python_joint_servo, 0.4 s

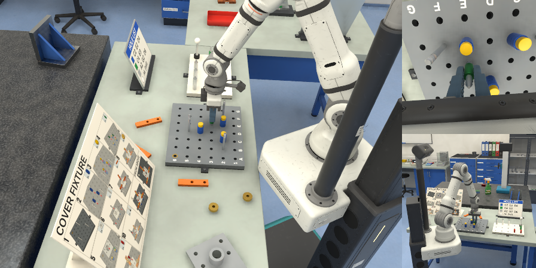R joints -39 27 127 0 26 -22, 377 260 910, 0 0 -100, -88 47 0, 15. Torso joints 543. Base. Camera -497 772 1816, 63 -34 -70, -44 -90 4
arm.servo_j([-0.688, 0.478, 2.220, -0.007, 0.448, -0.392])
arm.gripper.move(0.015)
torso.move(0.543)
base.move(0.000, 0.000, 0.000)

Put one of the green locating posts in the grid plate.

arm.servo_j([-0.688, 0.496, 2.221, -0.007, 0.426, -0.392])
arm.gripper.move(0.007)
